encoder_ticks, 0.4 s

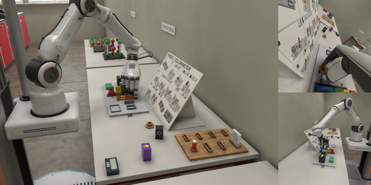R joints -37 36 95 -51 96 122, 505 210 40, -1 0 -100, -26 -96 0, 8, tips 18 45 177, 24 86 178, 10 62 98, -14 58 88, -31 58 79. Torso joints 471. Base. Camera 245 -1022 592, 21 89 -40, 97 -23 -1
1631,2460,3130,1467,3144,3441,8,18,45,177,24,86,178,10,62,98,-14,58,88,-31,58,79,471,0,0,2048

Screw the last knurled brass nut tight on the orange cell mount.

1632,2460,3129,1467,3144,3440,15,21,40,176,23,91,178,10,62,98,-14,58,88,-31,58,79,471,0,0,2048
